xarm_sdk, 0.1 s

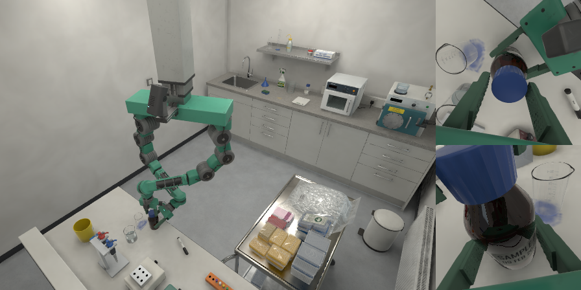R 283 -153 38, 71 -56 -42, -61 -79 0, 69. L 277 -148 129, 0 0 -100, 2 100 0, 55. Base. Camera 1205 573 1437, -79 -23 -57, -27 96 -1
right.set_servo_cartesian([282.8, -152.6, 38.5, 179.7, -65.0, -37.6])
right.set_gripper_position(560)
left.set_servo_cartesian([277.5, -147.6, 128.9, 179.8, -0.1, 179.1])
left.set_gripper_position(451)
base.move(0.0, 0.0, 0.0)

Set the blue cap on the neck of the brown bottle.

right.set_servo_cartesian([282.6, -152.1, 38.6, 179.6, -64.7, -37.5])
right.set_gripper_position(482)
left.set_servo_cartesian([277.4, -147.6, 128.7, 179.8, -0.1, 181.3])
base.move(0.0, -0.2, 0.0)
